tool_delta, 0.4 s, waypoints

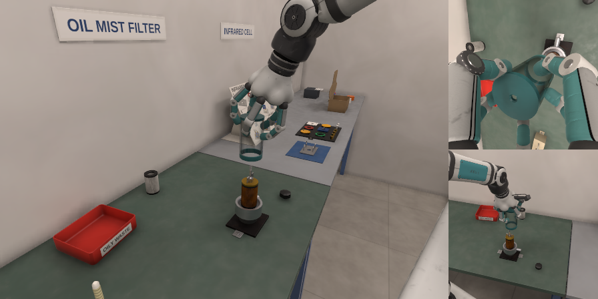R 71 197 595, -30 91 29, 12 34 -93, 57, tips 0 -36 145, 32 -10 145, 23 30 146, -20 29 145, -35 -11 146. Base. Camera 483, 0 40 91, 100 -1 0

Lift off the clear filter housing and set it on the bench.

R514437557502504509485t500514494i484505494m487482491r511484492l520505492 B500500500
